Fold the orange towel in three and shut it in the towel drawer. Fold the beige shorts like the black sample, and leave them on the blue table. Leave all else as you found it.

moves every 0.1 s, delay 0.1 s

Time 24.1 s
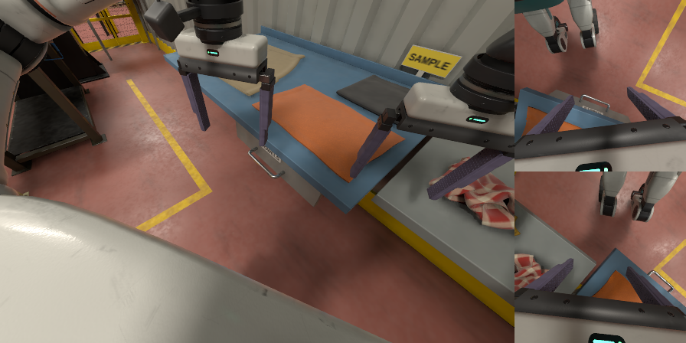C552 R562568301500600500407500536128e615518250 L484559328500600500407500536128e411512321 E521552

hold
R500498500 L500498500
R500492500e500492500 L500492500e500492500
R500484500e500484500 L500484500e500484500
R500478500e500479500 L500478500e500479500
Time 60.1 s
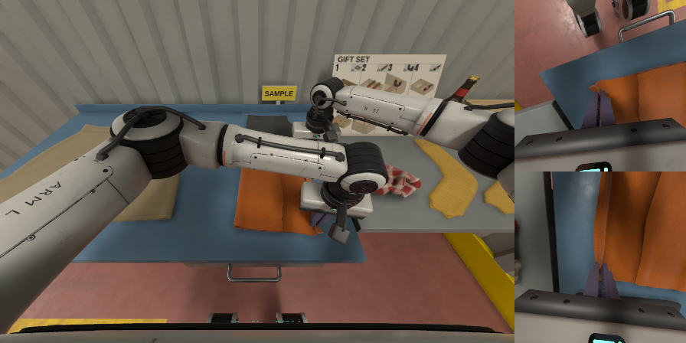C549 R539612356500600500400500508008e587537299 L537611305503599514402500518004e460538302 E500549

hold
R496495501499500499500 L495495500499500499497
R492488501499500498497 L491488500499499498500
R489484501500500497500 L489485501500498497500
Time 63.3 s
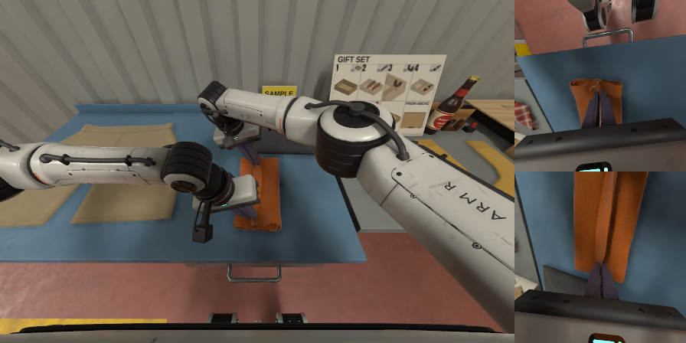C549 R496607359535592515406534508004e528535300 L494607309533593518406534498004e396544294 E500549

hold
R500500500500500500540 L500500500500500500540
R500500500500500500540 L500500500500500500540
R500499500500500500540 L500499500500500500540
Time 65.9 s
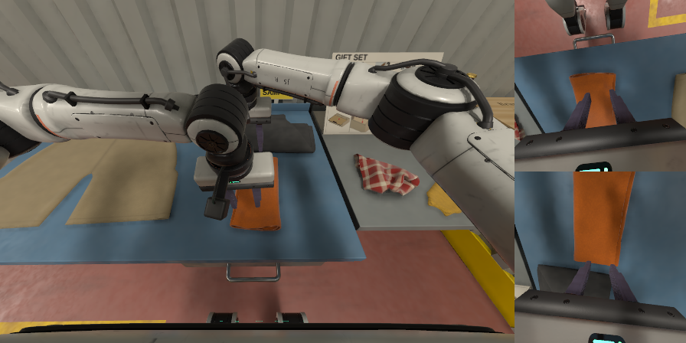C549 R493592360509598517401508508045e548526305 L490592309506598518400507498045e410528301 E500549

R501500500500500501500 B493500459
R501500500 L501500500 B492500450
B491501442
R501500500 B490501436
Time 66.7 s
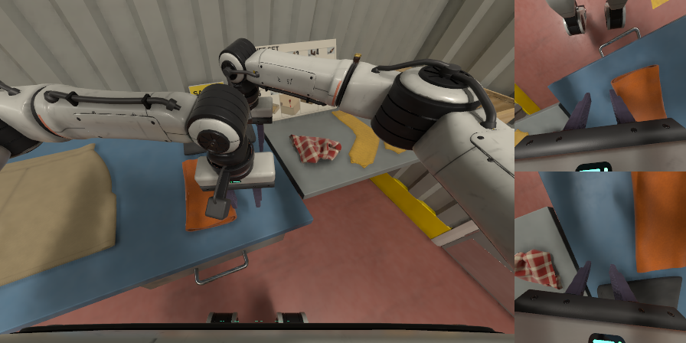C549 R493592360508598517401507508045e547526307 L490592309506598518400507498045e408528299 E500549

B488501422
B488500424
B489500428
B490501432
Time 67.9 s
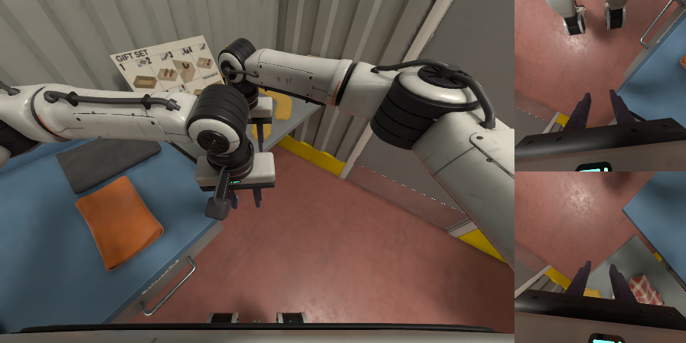C549 R493592360508598517401507508045e549527305 L490592309506598518400507498045e411528301 E500549

R499500500500500500500 B482500501
B469500501
B457500500
B448500500
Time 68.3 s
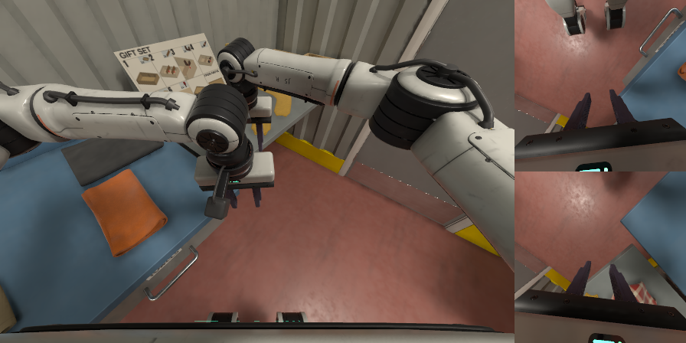C549 R493592360508598517401507508045e548526307 L490592309506598517400507498045e411528303 E500549

B442500501
B438500501
B437500501
B440500501
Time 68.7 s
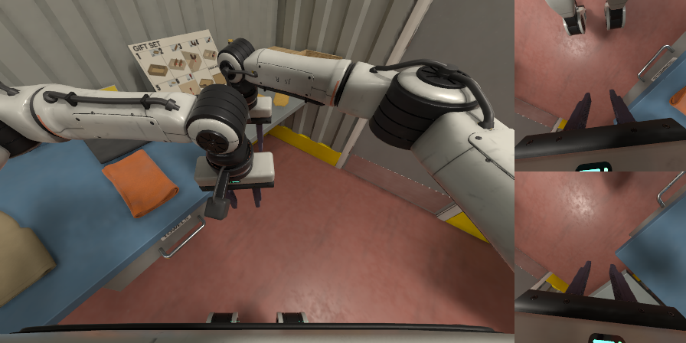C549 R493592360508598517401507508045e549526308 L490592309506598518400507498045e411528305 E500549

B446500501
B453500501
B463500501
B475500500
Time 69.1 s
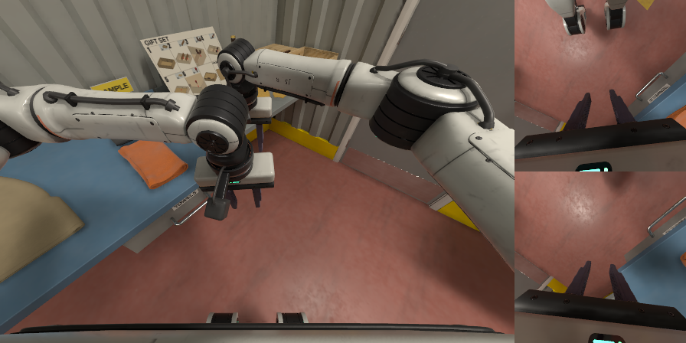C549 R493591360508598517401507508045e549526307 L490592309506598518400507498045e411528304 E500549

B487500500
B497500503
B500500510
B498500519
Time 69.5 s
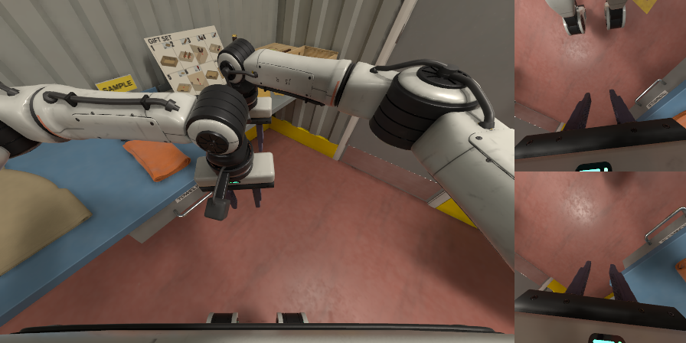C549 R493592360508598517401507508045e549526305 L490592309506598518400507498045e411528301 E500549

B495500529
L499499499 B494500538
R499500500 B493500547
R499500500 B492500554
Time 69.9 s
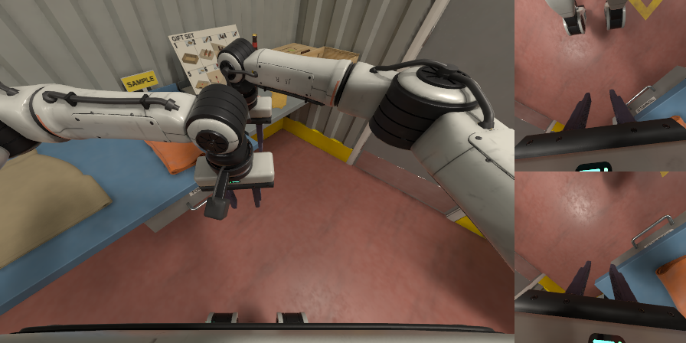C549 R493592360508598517401507508045e550526304 L490592309506598518400507498045e412528303 E500549

B491500561
R499499500 B490499567
R499500500 L499500500 B489499572
B489499575
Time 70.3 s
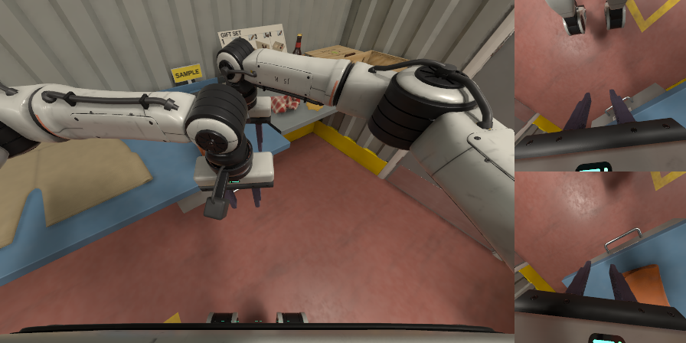C549 R492592360508598517401507508045e550526304 L490592309506598518400507498045e413528304 E500549

B489499578
B489499579
R500500500 B489499579
B489499578
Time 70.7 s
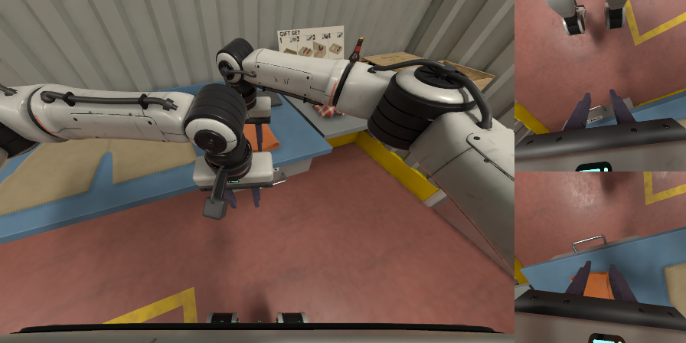C549 R492592360508598517401507508045e551526304 L490592309506598518400507498045e413528304 E500549

B489500576
B490500573
B491499568
B491499562
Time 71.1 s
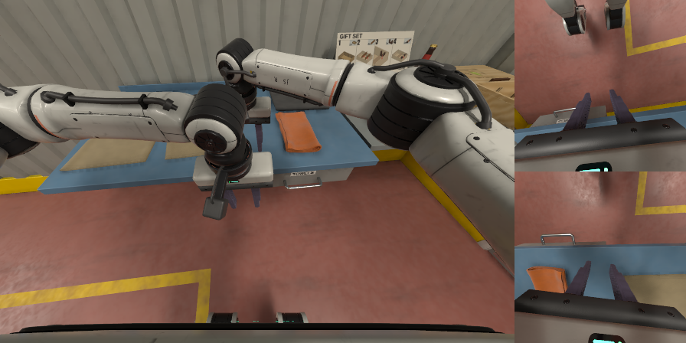C549 R492592360508598517401507508045e550526304 L490592309507598518400507498045e413528304 E500549

L501500500 B492500555
B493500548
R501500500 B494500539
L501500500 B496500530
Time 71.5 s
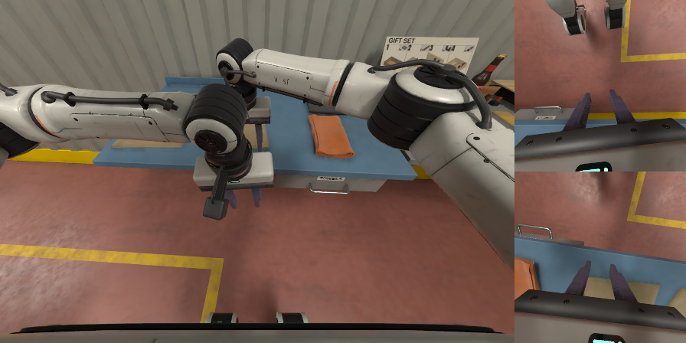C549 R492592360508598517401507508045e549526304 L490592309507598518400507498045e412528303 E500549

B497500521
B498500512
R501500501 L501500500
hold
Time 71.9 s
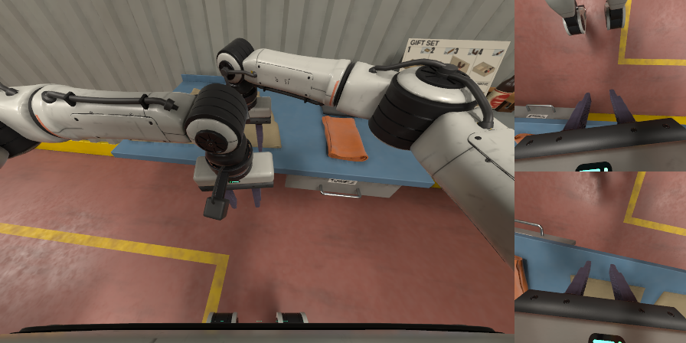C549 R492592360508598517401507508045e549526305 L490592309506598518400507498045e411528301 E500549

hold
hold
hold
E493499
E471497
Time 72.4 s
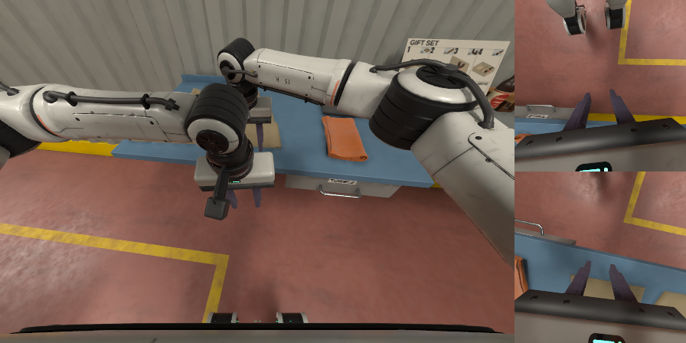C549 R493592360508598517401507508045e548526305 L490592309506598518400507498045e411528301 E500549

E440495
E412492
E399491
E408491
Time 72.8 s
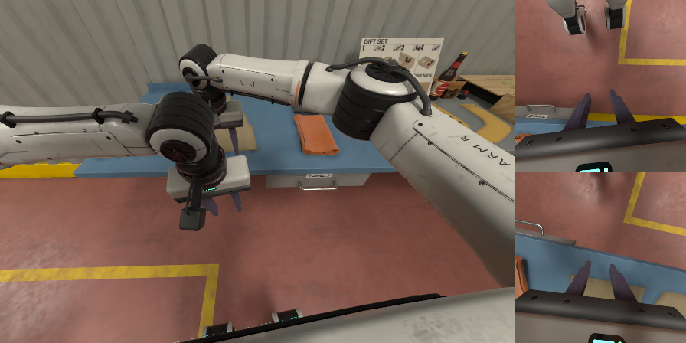C548 R467592356504598518401507487045e533527314 L474592306503598519403507477045e399528282 E488548

E435494
hold
hold
hold
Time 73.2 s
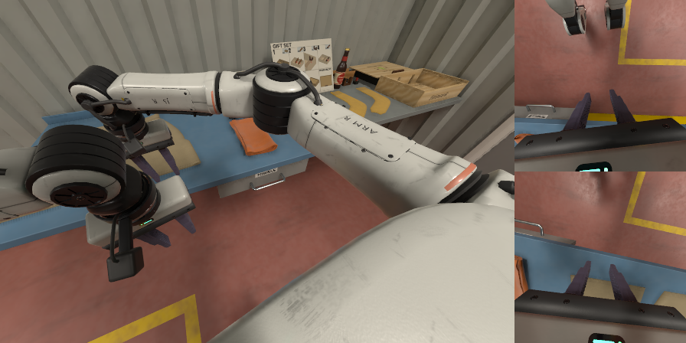C546 R429592339498598519410507456045e505527321 L452592294496598518415507447045e388528247 E469546

hold
hold
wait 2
Re501507501
Re500517501
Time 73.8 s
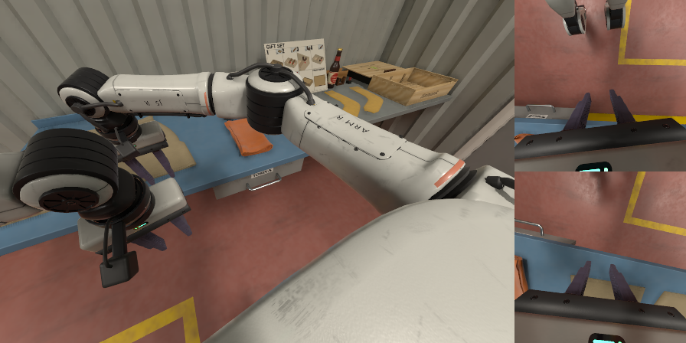C546 R427592338498598519411507455045e503527321 L451592293496598518416507446045e388528245 E468546

Re498521500
Re497521498 Le500503500
Re498521497
Re495522495
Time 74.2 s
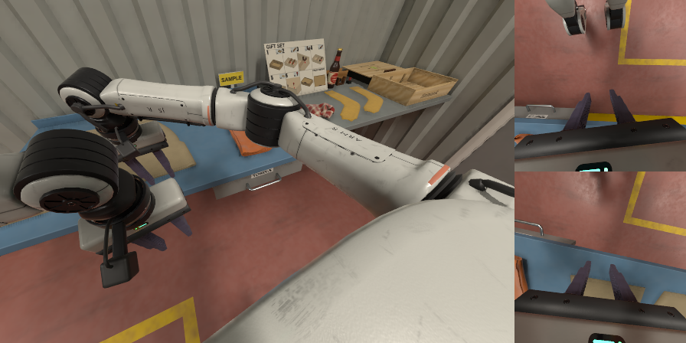C546 R427592338498598518411507455045e503535321 L451592293496598518416507446045e388529245 E468546

Re495520494
Re495519493
R503500500500501501492e501518497 L498499499
R511500500500503503500e512518506 L494499496499500500500
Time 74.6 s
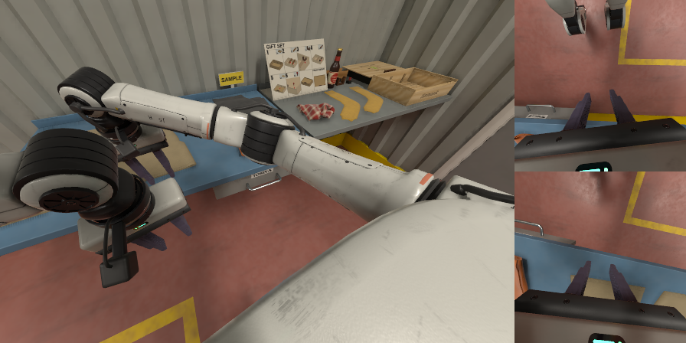C546 R427592338498598518411507455045e501544318 L451593293496598518416507446045e388529245 E468546

R517500501499505505500 L490498492
R520501501498506506500 L487497490498501500500
R521501501498506507493 L485497490
R522500501498506507500 L484497489498500499500
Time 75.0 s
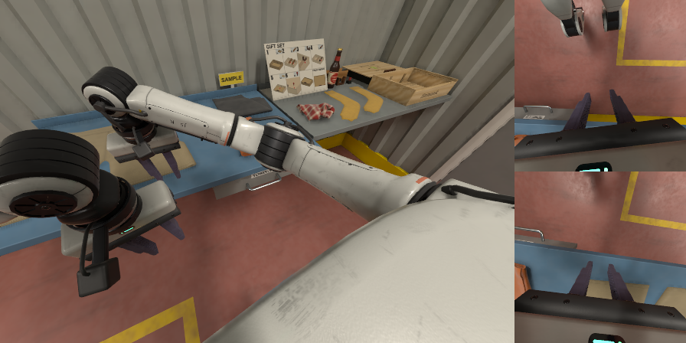C546 R433592339492598518408499461037e509552323 L447592290496599517416506446045e385529241 E468546

R523501501497507507500 L483497487497500499500
R523502501497507507500 L481496486
R524502502497507507500 L481496486497500500500
R525502502497508507500e532519503 L480496486497501500500
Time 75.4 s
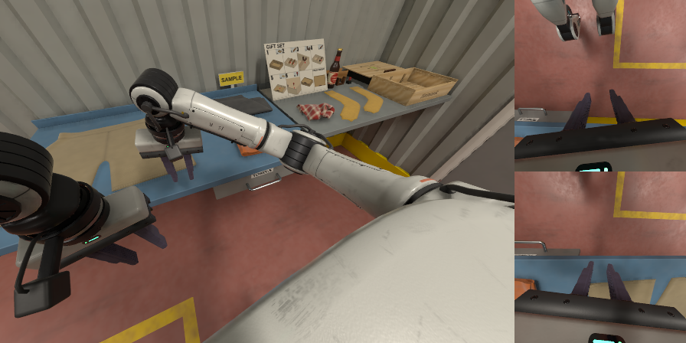C546 R443593339482597516405487470032e523560327 L440590285498599514416506446045e379529233 E468546

R526503502497508508500 L479496486497501500500
R527504502498508508500 L479496485497500500500
R527504503498508508500 L479495485497500500500
R527504503497508509500 L478495485497501500500e493497477
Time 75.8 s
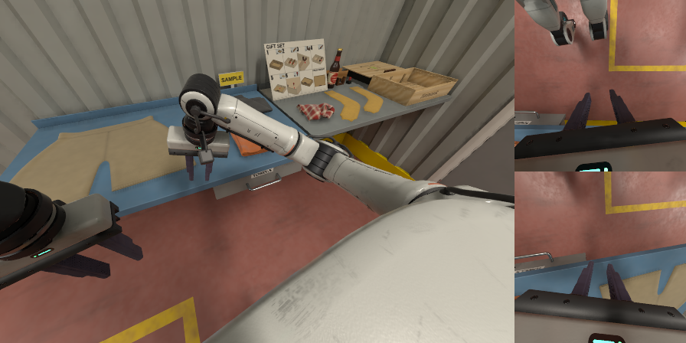C546 R455594340472595516405474483032e539568328 L431588279498599510415504447045e375529223 E468546

R528505503497508509500 L479496485497501499500e494495476
R528506503497509509500 L480496486497500500500e494497477
R528506504497509509500 L480496486497500500500e496500480
R529507505497508509500 L481496487497500500500
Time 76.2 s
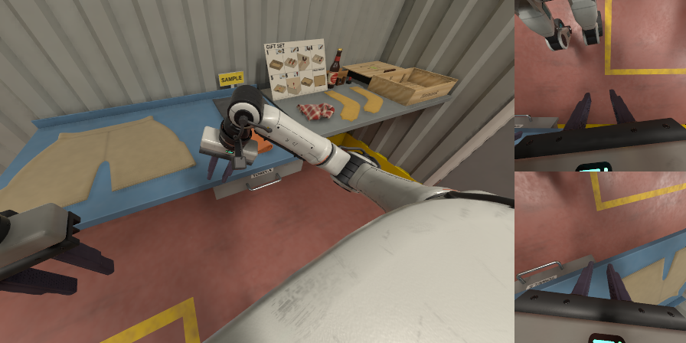C546 R467596341460590516408460496032e558574326 L421586272499600506415502447045e372528213 E468546

R529508505498508509500 L482496487497500500500
R528508504498509509500e546507477 L483497488498501500500
R528509505497509510500e545504474 L485497489498501500500
R528510506497509510500 L487497490498500500500
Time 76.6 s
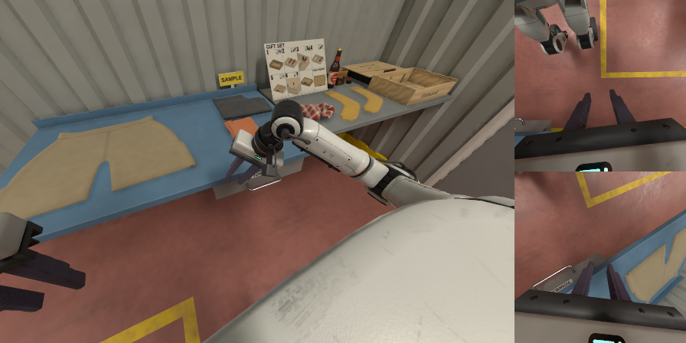C546 R480599343450584519415447509032e579578317 L413585266500600502414501448045e371528204 E468546

R528511506497509509500 L489497493
R527511506497509509500 L492499495499500500500
R526512507498508509500 L496500497
R525513507498508509500e532492467
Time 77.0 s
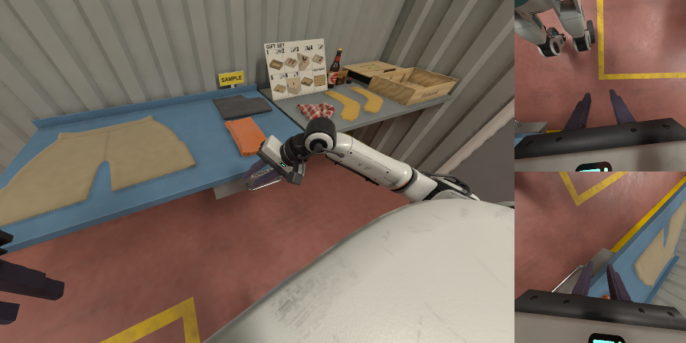C546 R492603346441577523427436523032e599575304 L408583263500600501414501448045e370528199 E468546

R525514507498509509500e525498465
R524515507497509509500e519503464
R522516508497508508500
R521517509498508508500
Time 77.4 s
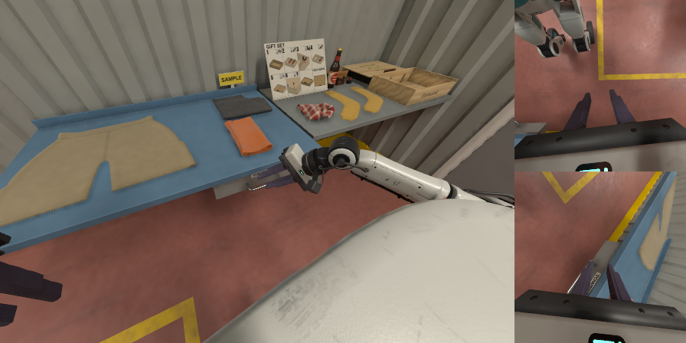C546 R503609349433569529440427534032e611573289 L408583263500600500414500448045e370528199 E468546

R519518509498508508500
R517518509498508508500
R514518510498507508500
R511519512498507507500
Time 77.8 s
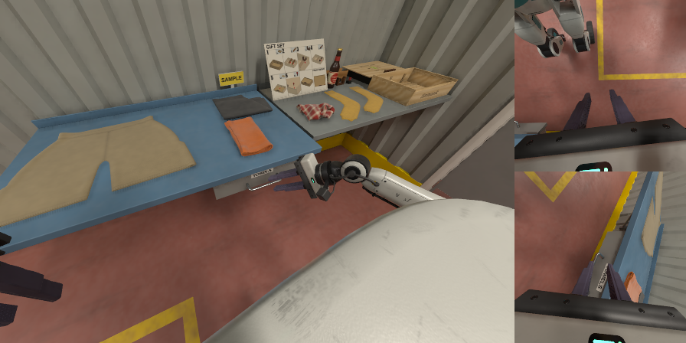C546 R511617353429561535454422543032e613577277 L408584263500600500414500448045e370528199 E468546

R507519512498507507500
R501518512499507507500
R496516512499506506500
R492514511498505506500
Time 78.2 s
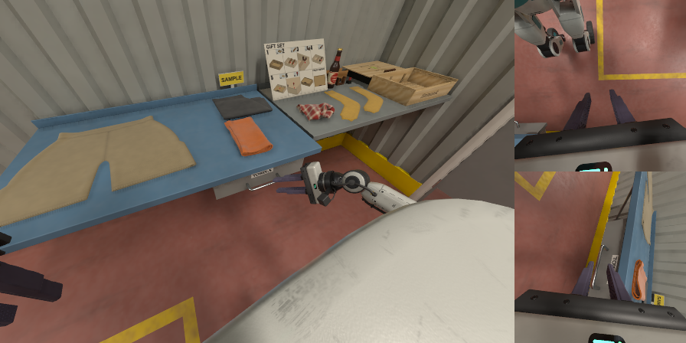C546 R514625358426553541468419549032e610583271 L408584263500600500414500448045e370528199 E468546

R492509508498505505500
R495504504
hold
hold
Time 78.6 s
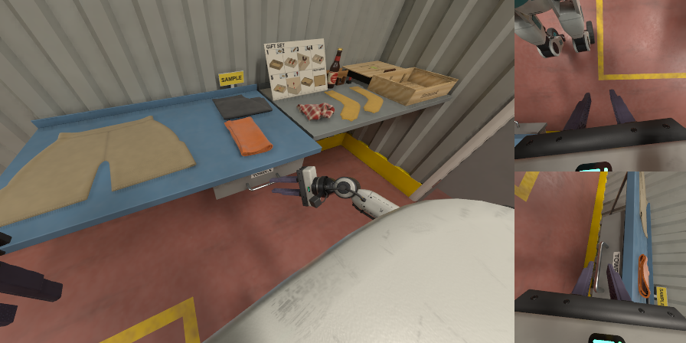C546 R511629362425549544477418553032e605588271 L408584263500600500414500448045e370528199 E468546

hold
R494506505
R487511510
R485512511
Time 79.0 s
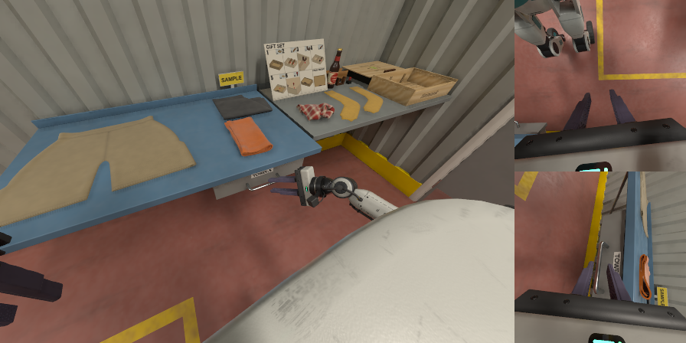C546 R509631363425549544477418553032e604588272 L408584263500600500414500448045e370528199 E468546

R486511509
R487509507
R490507506
R495504503
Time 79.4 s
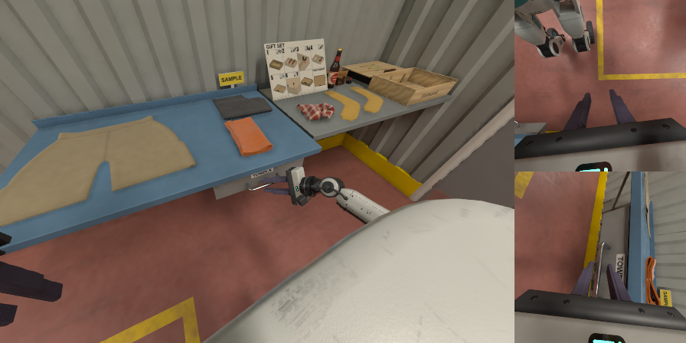C546 R503635367425549544477418553032e598593277 L408584263500600500414500448045e370528199 E468546

hold
hold
R500500500500500500496
hold
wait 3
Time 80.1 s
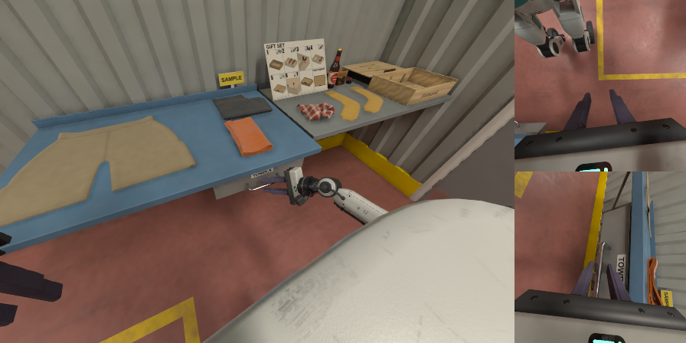C546 R503636368425550544477418553032e597593278 L408584263500600500414500448045e370528199 E468546

R500500500500500500496
hold
R500500500500500500496
hold
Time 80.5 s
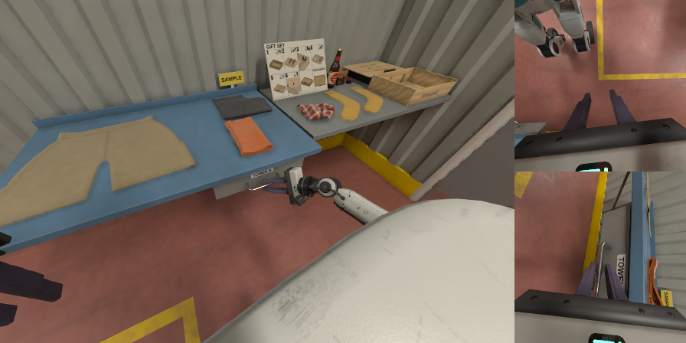C546 R503636368425549544477418553024e597593278 L408584263500600500414500448045e370528199 E468546

R500500500500500500496
hold
R500500500500500500496
hold
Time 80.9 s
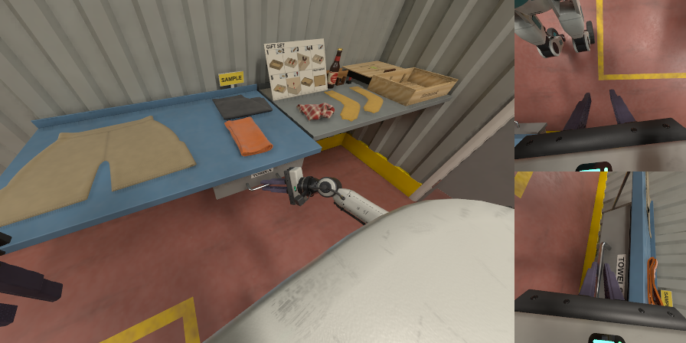C546 R503636368425549544477418553016e597593278 L408584263500600500414500448045e370528199 E468546

R500499501500500500497
hold
R500498501501500500497
hold
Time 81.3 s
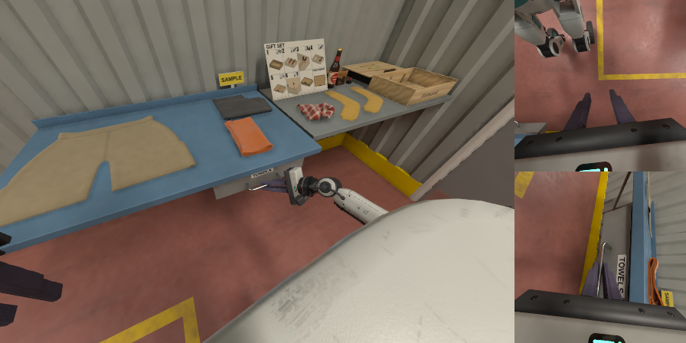C546 R503636368425550544476418553012e597593278 L408584263500600500414500448045e370528199 E468546

hold
R501498499
R502498496
R503498492
R505498489
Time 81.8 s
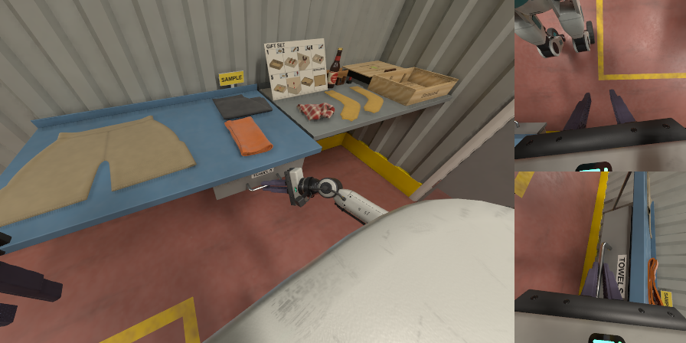C546 R503636366425550544476418552012e598593277 L408584263500600500414500448045e370528199 E468546

R506498487
R507498485
R508498482e508496482
R509498479
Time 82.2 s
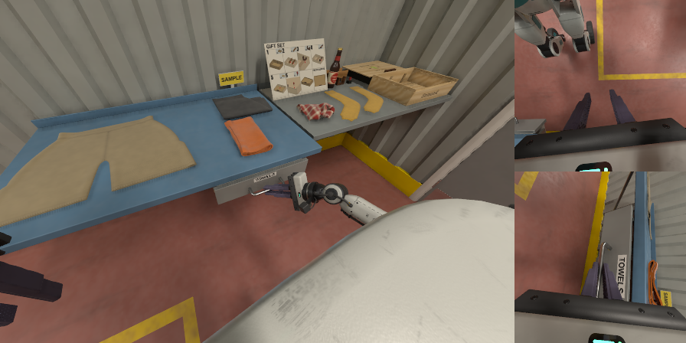C546 R506636360425550544476418552012e601592272 L408584263500600500414500448045e370528199 E468546

R510498477
R511498475
R512498474
R512499474
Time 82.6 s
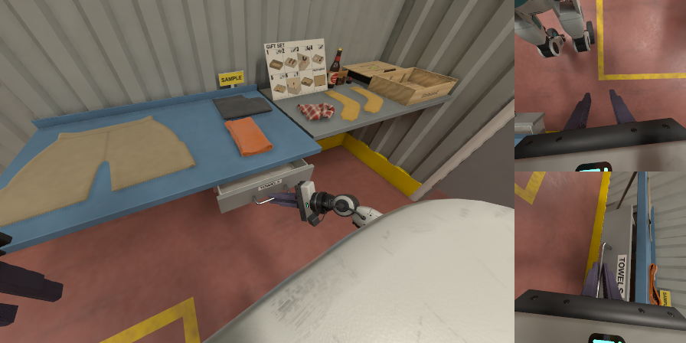C546 R510636350425550544476418552012e606589263 L408584263500600500414500448045e370528199 E468546

R512499474
R512499474
R512498474
R511498475
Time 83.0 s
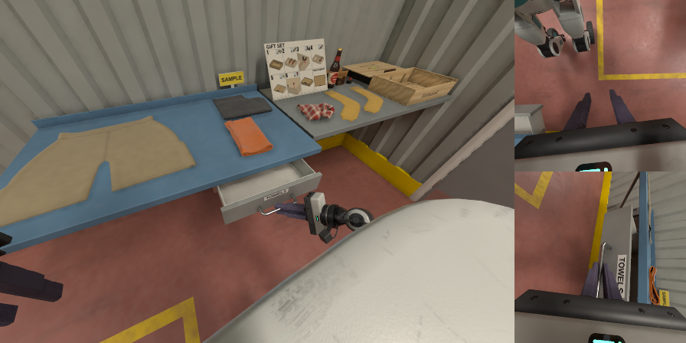C546 R516636339425550545476418552012e611583253 L408584263500600500414500448045e370528199 E468546

R510499477
R510499479
R508499483
R506499488
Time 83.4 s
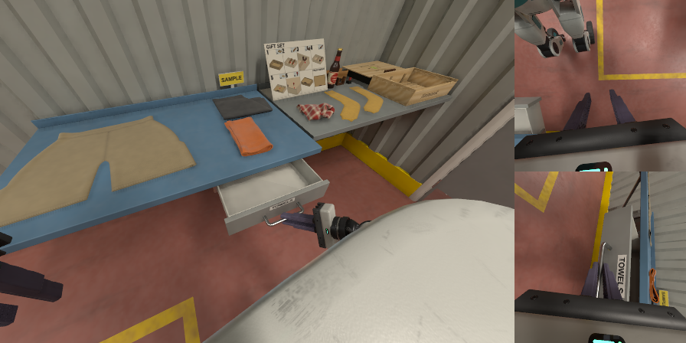C546 R520636329425549545476418552012e614576245 L408584263500600500414500448045e370528199 E468546

R503499494
hold
hold
R505499490
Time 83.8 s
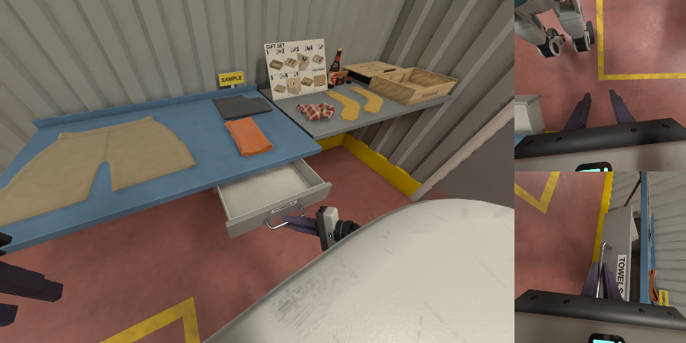C546 R521636327425550545476418552012e615574243 L408584263500600500414500448045e370528199 E468546

R508500482
R506500486
hold
hold
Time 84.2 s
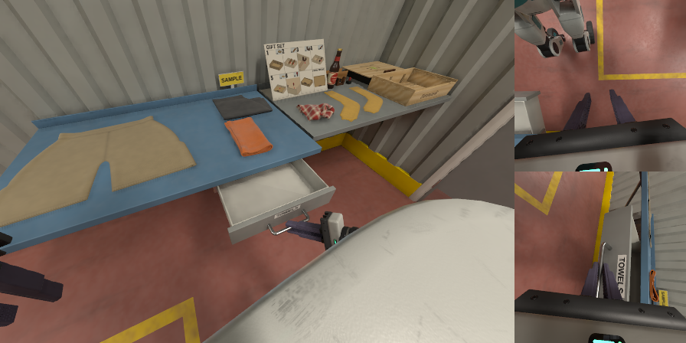C546 R523636322425549544476418552012e614572238 L408584263500600500414500448045e370528199 E468546

R504500491
R507500484
R506500486
hold
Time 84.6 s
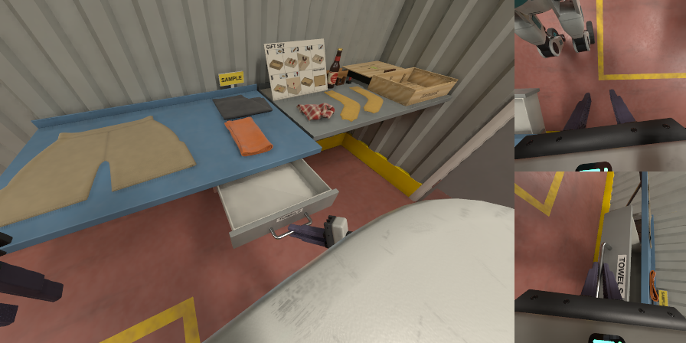C546 R525636318425549544476418552012e614571233 L408584263500600500414500448045e370528199 E468546

hold
hold
R504500491e492500484
R507500484e485500470
R506500487e489499478
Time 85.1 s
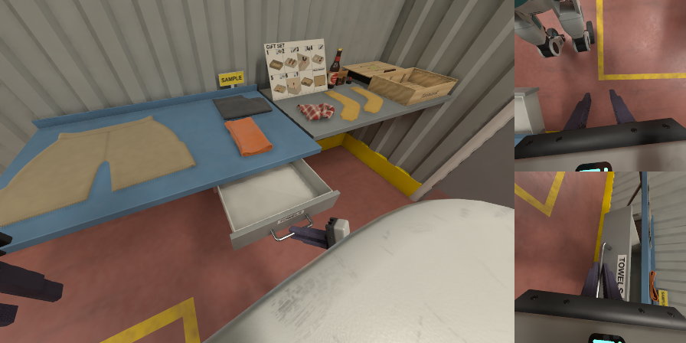C546 R526636316425549544476418552012e612570229 L408584263500600500414500448045e370528199 E468546

R502500495e496499492
hold
hold
R504500492e491500486
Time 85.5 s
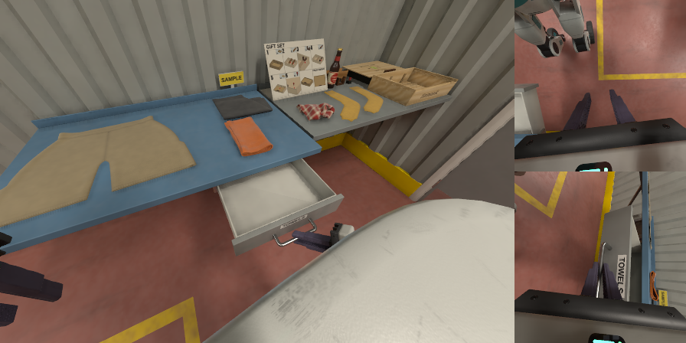C546 R527636313425549544476418552012e609570223 L408584263500600500414500448045e370528199 E468546

R507500485e484499475
R505500488e488498481
hold
hold
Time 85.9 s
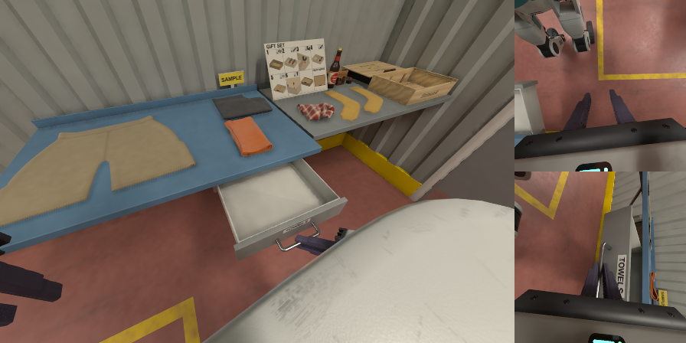C546 R529636309425549544476418552012e605569217 L408583263500600500414500448045e370528199 E468546

R500500500
R501500499
R503500492e490499488
R506500486e482498479
R505500489e487498484
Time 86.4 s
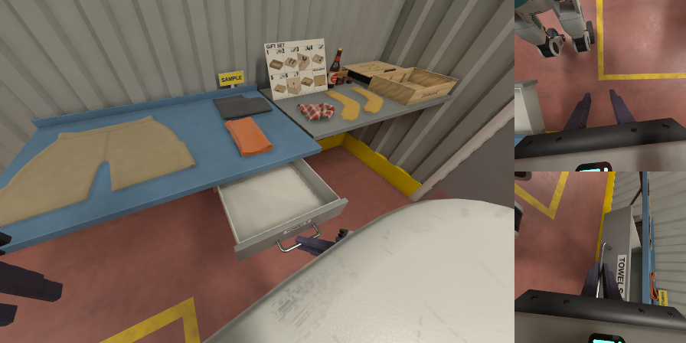C546 R529636308425549544476418552012e603569214 L408584263500600500414500448045e370528199 E468546

Re495500494
hold
hold
R503500493e492498491
